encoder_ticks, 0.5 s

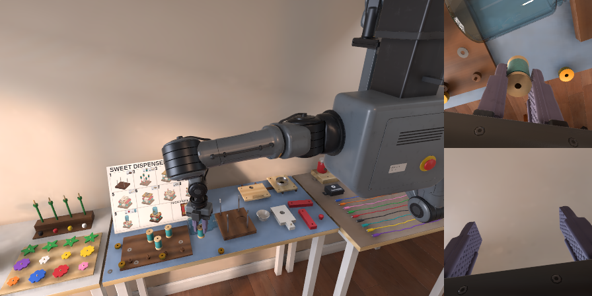R joints -10 6 1 138 -2 -20 -23, 513 -245 472, 95 6 31, 10 87 -49, 94. L joints 79 100 -116 113 -55 -12 -110, 235 537 94, 1 1 -100, -46 -89 -1, 27. Torso joints 507. Base. Camera -555 608 845, 88 -19 -44, -22 -98 -2
1934,2115,2060,3619,2025,1821,1783,94,2949,3190,733,3328,1422,1915,802,27,507,0,0,2048

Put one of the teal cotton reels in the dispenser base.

1934,2115,2060,3619,2025,1820,1783,94,3010,3222,855,3498,1218,1918,965,18,507,0,0,2048
